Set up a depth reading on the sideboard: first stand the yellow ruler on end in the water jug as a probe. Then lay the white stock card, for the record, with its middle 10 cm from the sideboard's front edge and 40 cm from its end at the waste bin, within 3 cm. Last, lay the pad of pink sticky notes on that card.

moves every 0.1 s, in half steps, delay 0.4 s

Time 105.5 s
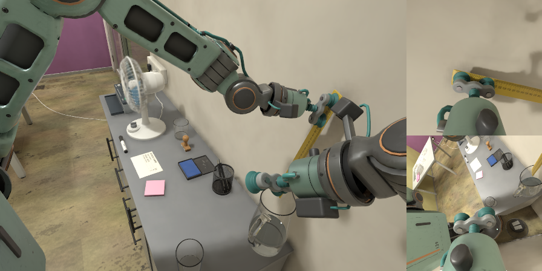C536 R526565311449570549586543528040e515499222 L568560359599517500483599499000e459502339

L504598499e538558536
L504598499e537564538
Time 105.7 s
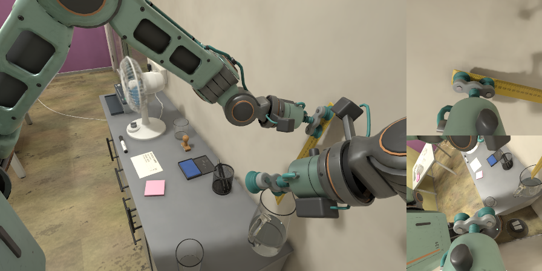C536 R526565311449570549586543528040e515499222 L568570359599517500483599499000e463506341

L503598501501500502500
L504596499
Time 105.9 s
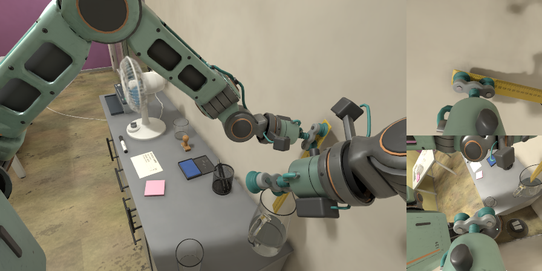C536 R526565311449570549586543528040e515499222 L569581359598517500483598500000e468512344

L506582498
L503568497
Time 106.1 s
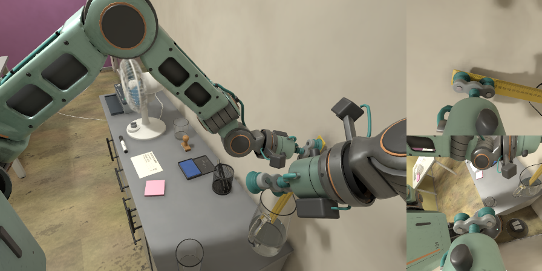C536 R526565311449570549586543528040e515500222 L569592359598517500483598500000e472519348

L504550499
L502534499
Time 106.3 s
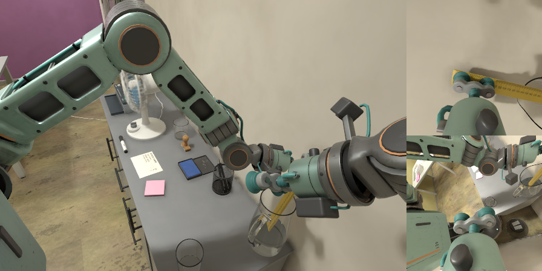C536 R526565312449570549586543528040e515500222 L569602359598518500482598500000e476527350

L502516499
L500504500500500500530
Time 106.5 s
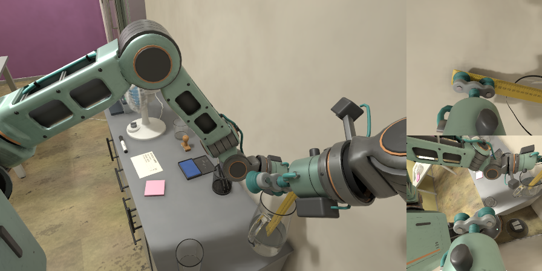C536 R526565311449570549586543528040e515500222 L570610359598518500482598500000e479533351

hold
hold
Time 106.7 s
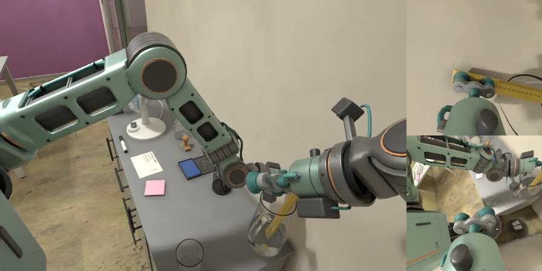C536 R526565311449570549586543528040e515500222 L570615359598518500482598500000e480536352

hold
hold
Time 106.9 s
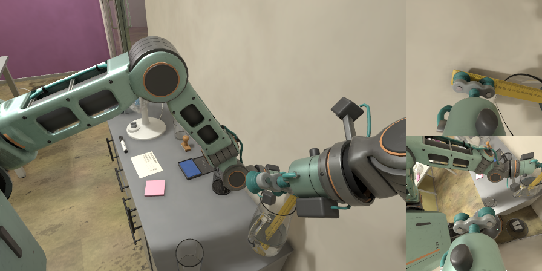C536 R526565311449570549586543528040e515500222 L570615359598518500482598500000e480537352

L500500500
hold
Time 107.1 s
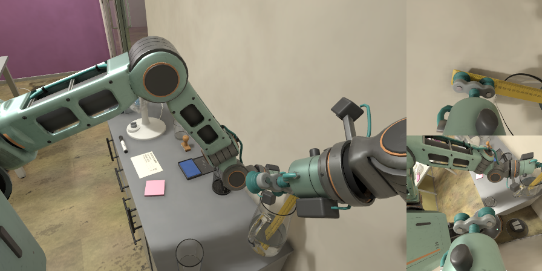C536 R526565311449570549586543528040e515500222 L570615359598518500482598500040e480537352

hold
hold
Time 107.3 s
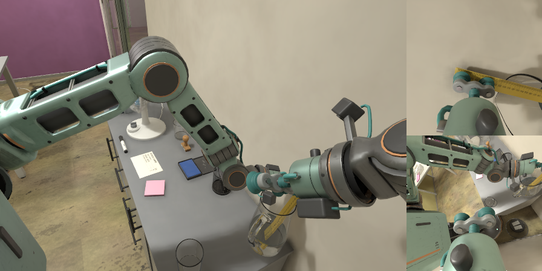C536 R527565311449570549586543528040e515500222 L570615359598518500482598500040e480537352

hold
L497498499
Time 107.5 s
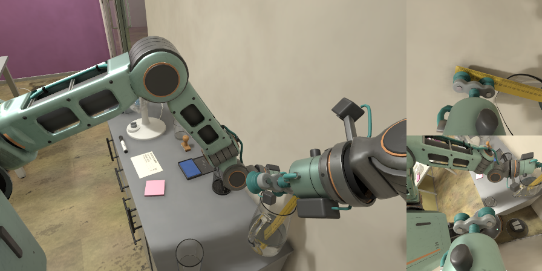C536 R526565311449570549586543528040e515500222 L570615359598518500482598500040e480537352

hold
hold
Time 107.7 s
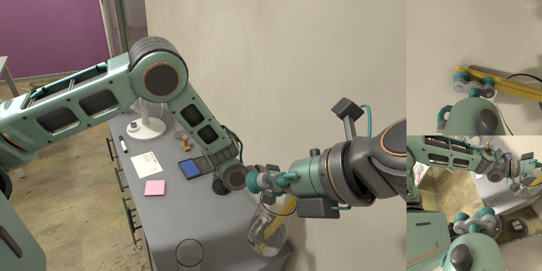C536 R526565311449570549586543528040e515500222 L570615359598518500482598500040e480537352

hold
L479492501
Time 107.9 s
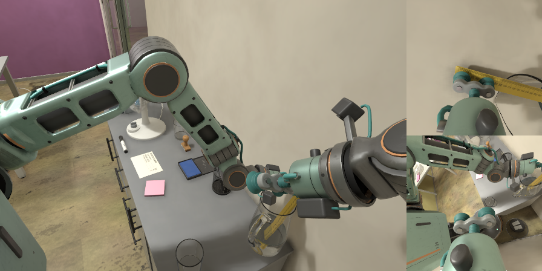C536 R526565311449570549586543528040e515500222 L570615359598518500482598500040e480537352

L454486501e490470491
L431480503499498503500e485460488
L418480507498496505500e480456492
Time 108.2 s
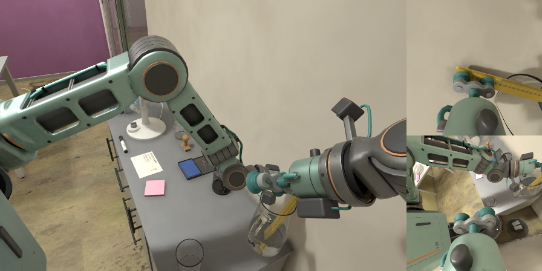C536 R526565311449570549586543528040e515500222 L570615358598518500482598500040e480537352

L410488516494492508500e477456502
L407500524489486512500e474460511
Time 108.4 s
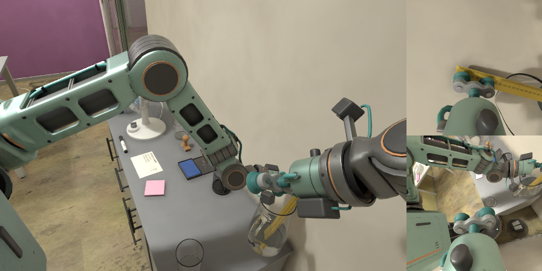C536 R527565311448570549586543528040e515500222 L565613359598518500482598500040e479533351

L410516534487480517500e471464519
L414526539485478522500e469468521
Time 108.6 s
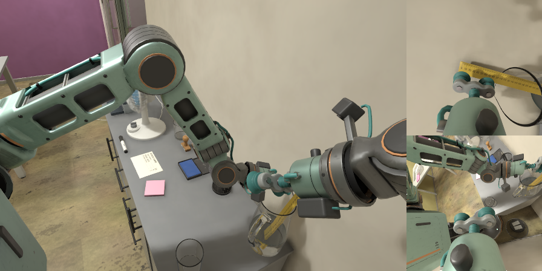C536 R527565311448570549586543528040e516500222 L559612359598520501480598499040e477528350

L417528542485478524500e471468521
L417528542485476524500e472472518
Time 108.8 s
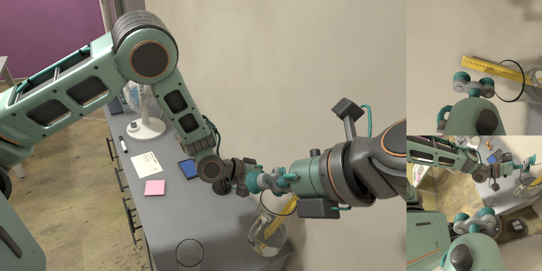C536 R526565311449570549586543528040e516499222 L549611361597523504477597496040e474524351

L417530542483474525500e475476513
L417530542483474525500e478478510
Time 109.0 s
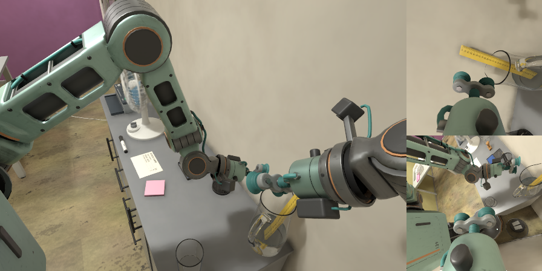C536 R526565311448570549586543528040e515500222 L539613365595530511471595489040e471520353

L417532542485476524500e481484511
L417534542485476524500e485490512
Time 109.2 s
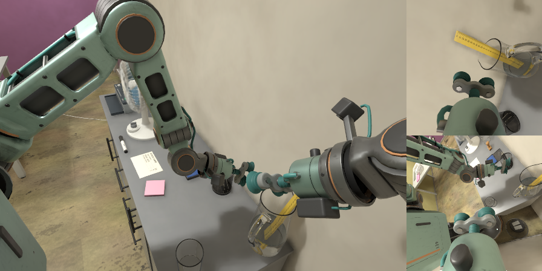C536 R526565311449570549586543528040e516499222 L530616369590539516464591481040e468517356

L417538542483476525500e488494513
L417540542483476525500e490500518
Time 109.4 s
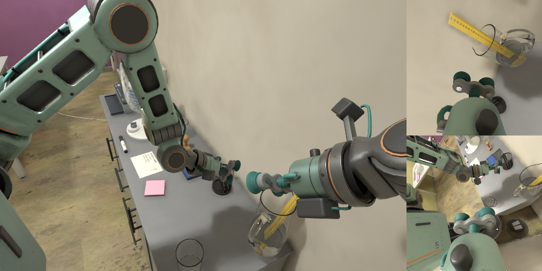C536 R526565311449570549586543528040e516499222 L519620375583551523457585469040e465515357

L419544541485476524500e493508523
L419550541485476524500
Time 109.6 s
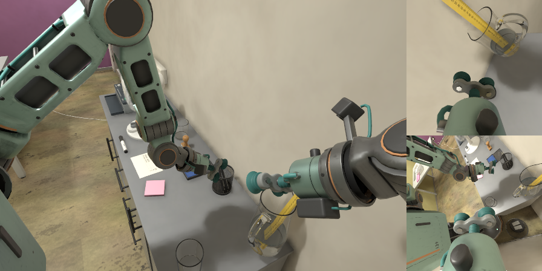C536 R526565311448570549586543528040e516500222 L510624379576559527453579460040e464514359

L419554541485476524500
L421558540485476524500
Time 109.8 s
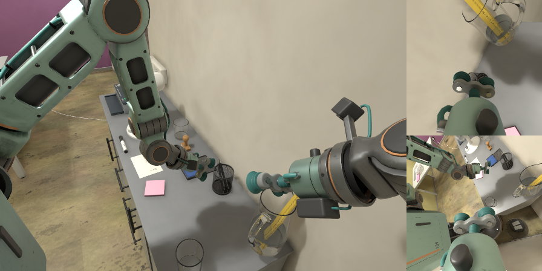C536 R526565311449570549586543528040e515500222 L503627383570566529451573453040e462514361

L424562537485476522500
L424564537486478522500
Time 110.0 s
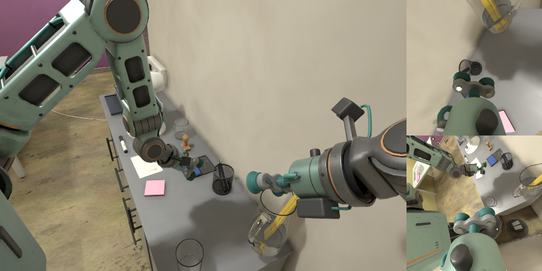C536 R526565311449570549586543528040e515499222 L494632388561573531449566445040e462516365

L426566536486480522500
L430570535486480522500
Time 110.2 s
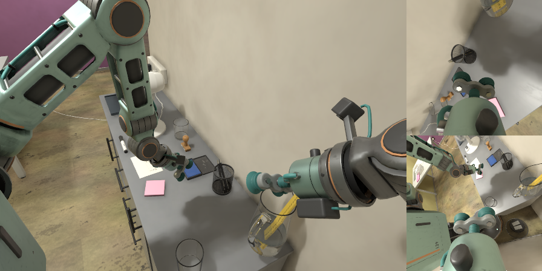C536 R526565311449570549586543528040e515499222 L485638392551580531449558436040e461519369

L433570534488480521500
L435566531488480519500
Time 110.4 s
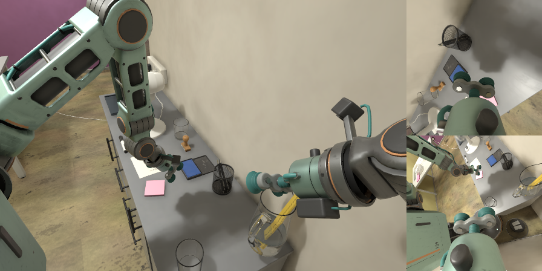C536 R526565311449570549586543528040e515499222 L477645396542586530451550429040e461523374

L449552524490484514500
L465536516493490511500e501536516
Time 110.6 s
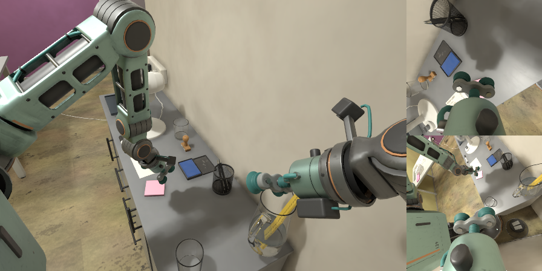C536 R526565311449570549586543528040e515499222 L467655401530591528453540421040e461529379

L482518508e506520504
L494504502
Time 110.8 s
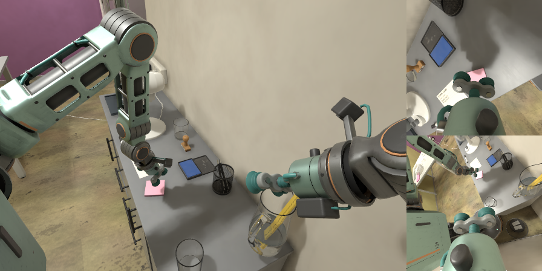C536 R526565311449570549586543528040e515499222 L461661404523594527456535417040e461536384

hold
hold
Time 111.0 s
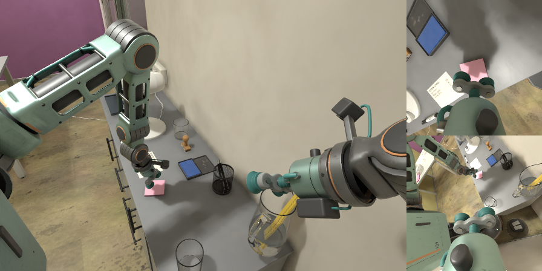C536 R526565311449570549586543528040e515499222 L456666407517595524459529414040e461540386

L503510503495500504460
L505520507488500508500
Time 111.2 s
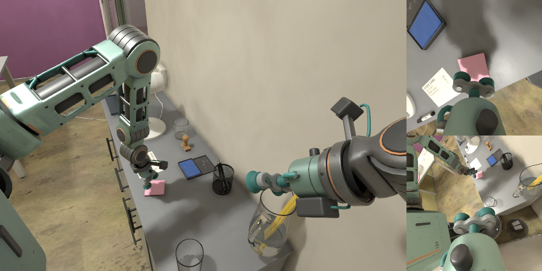C536 R526565311449570549586543528040e515499222 L455668407516596523459528413040e461540386

L505528509481500513500
L507532513477500514500
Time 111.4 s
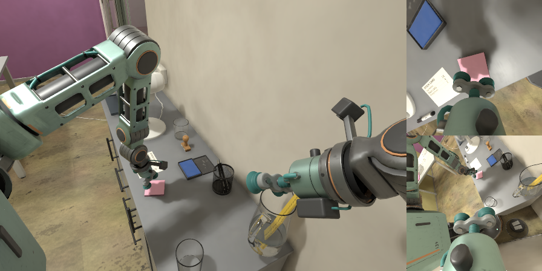C536 R526565311449570549586543528040e516499222 L455667407516596524459528413040e461540386

L507534513477500514500
L504536511479500514500
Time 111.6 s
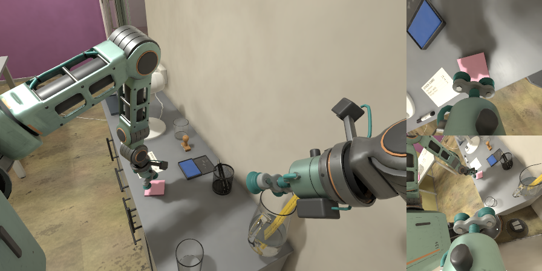C536 R526565311449570549586543528040e516499222 L455670408513597519458523412040e461542387

L503538508486500509500
L501534504493500505500
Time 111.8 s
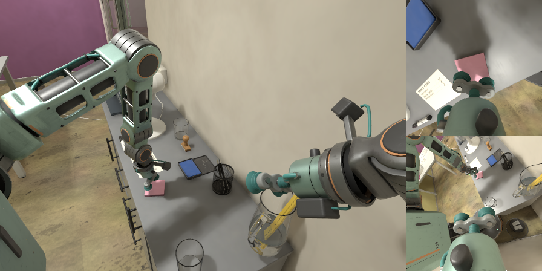C536 R526565311449570549586543528040e515499222 L456672409509599513457516411000e461545388

L500520500
L500502500
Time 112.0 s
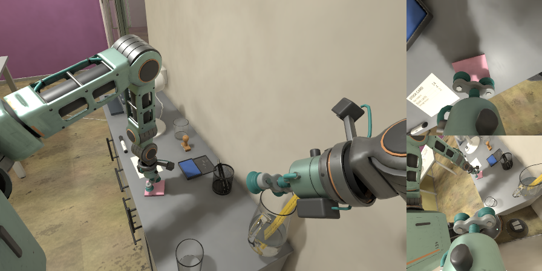C536 R526565311449570549586543528040e515499222 L456676410503600505457506410000e461549390

L502490499
L504474499502500499500
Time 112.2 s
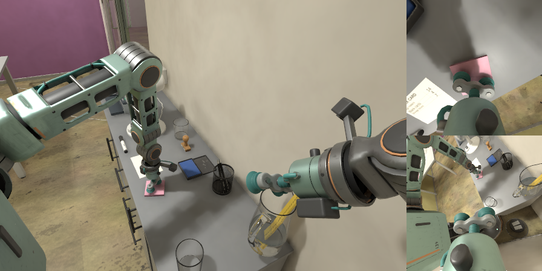C536 R526565311449570549586543528040e515499222 L457681411500600500457500410000e461553391

L512458492508500493500
L521452482515500488500
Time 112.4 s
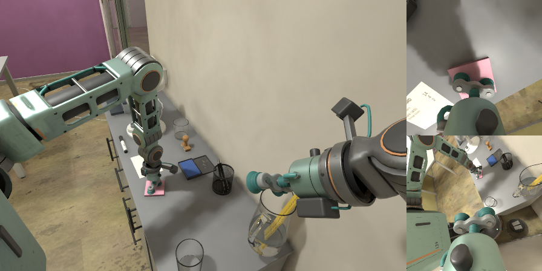C536 R526565311449570549586543528040e515499222 L457681411500600500457500410000e461553391

L526456478518500485500
L528464477518500485500e517468469
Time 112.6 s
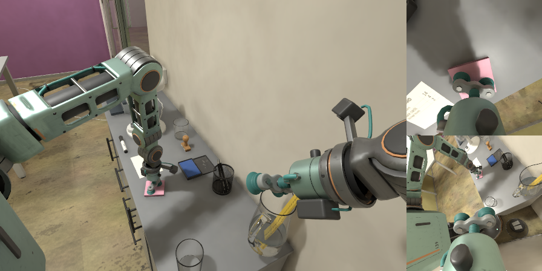C536 R526565311449570549586543528040e515499222 L457680411500600500457500410000e461551390

L522476484515500488500
L516484490510500492500
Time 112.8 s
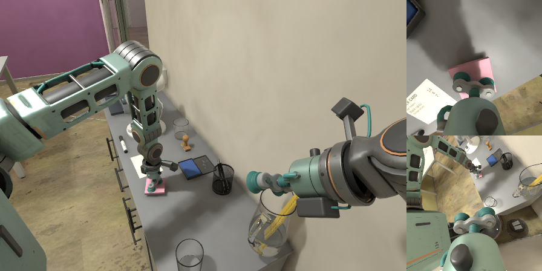C536 R526565312448570549586543528040e516499222 L459675410503600504457505410000e461545388

L509492495505500496500
L501498497
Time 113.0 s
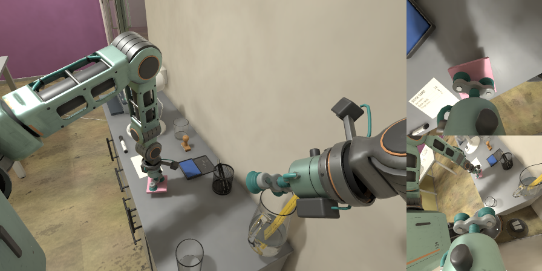C536 R526565311449570549586543528040e516499222 L462670406510599513458516411000e463541385

hold
hold
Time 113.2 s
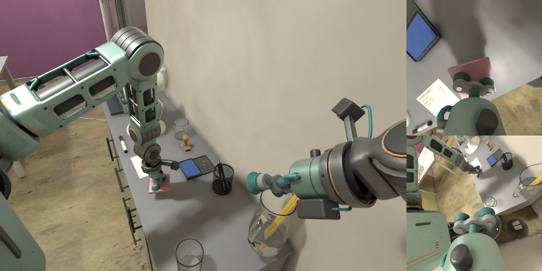C536 R527565311448570549586543528040e516499222 L464668405513598516458520412000e464540383

hold
hold
